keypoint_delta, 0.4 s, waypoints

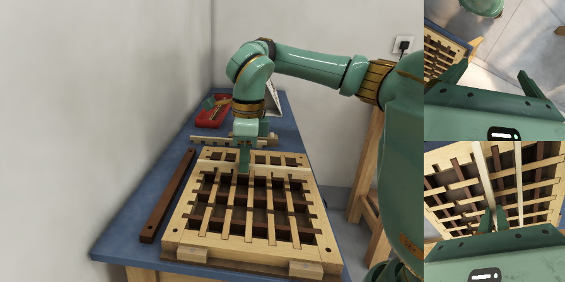R 72 292 506, 0 100 1, 17 -1 99, 11. L 263 140 165, 0 100 0, 18 0 -98, 110. Base. Camera 361, 0 42 91, 100 0 0

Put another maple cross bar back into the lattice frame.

R498513486500499509497500488 L500500500500500500500500500 B500500500
